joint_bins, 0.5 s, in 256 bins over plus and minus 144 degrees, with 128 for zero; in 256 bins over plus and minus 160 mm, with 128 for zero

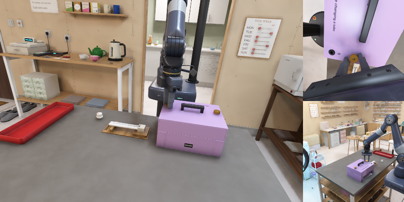R joints -6 30 101 0 49 -113, 448 41 1009, 0 0 -100, 87 49 0, 32. Torso joints 591. Base. Camera 1094 84 1290, -91 -16 -39, -20 98 6

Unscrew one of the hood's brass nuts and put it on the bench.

128 128 128 128 128 184 74 128 128 128 128
